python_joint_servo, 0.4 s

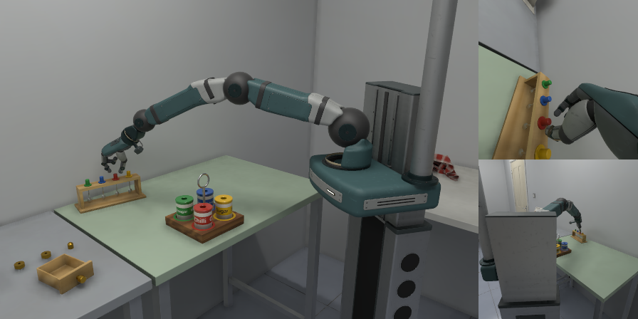R joints 32 67 49 19 -26, 740 -425 120, 2 -33 -94, 98 -19 8, 13, tips 15 27 124, 15 66 126, 7 43 74. Torso joints 701. Base. Camera 631 1031 614, -22 -92 -31, -97 24 0
arm.servo_j([0.556, 1.168, 0.855, 0.328, -0.462])
arm.gripper.move(0.013)
arm.move_thumb(0.015, 0.027, 0.124)
arm.move_index(0.015, 0.066, 0.126)
arm.move_middle(0.007, 0.043, 0.074)
torso.move(0.701)
base.move(0.000, 0.000, 0.000)

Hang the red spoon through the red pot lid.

arm.servo_j([0.556, 1.199, 0.846, 0.307, -0.462])
arm.gripper.move(0.002)
arm.move_thumb(0.015, 0.035, 0.124)
arm.move_index(0.016, 0.058, 0.126)
